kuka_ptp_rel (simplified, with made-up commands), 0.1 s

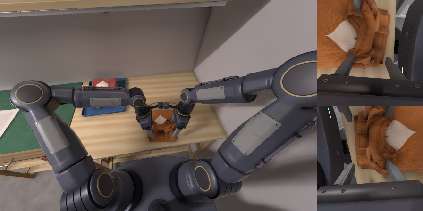R joints -2 19 8 126 -8 46 -67, 307 -124 861, -17 26 -95, 98 -7 -20, 75. L joints 16 54 61 115 -50 62 -17, 322 -5 854, -21 -23 -95, -98 7 20, 75. Torso joints 447. Base. Head -7 54. Camera 45 -9 1451, 58 -7 -81, -12 -99 0

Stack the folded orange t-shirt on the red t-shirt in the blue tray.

R: PTP_REL {A1 0.12, A2 -0.29, A3 0.27, A4 0.76, A5 0.66, A6 0.07, A7 -0.06}
L: PTP_REL {A1 0.15, A2 -0.22, A3 0.14, A4 1.11, A5 0.50, A6 -0.45, A7 0.65}
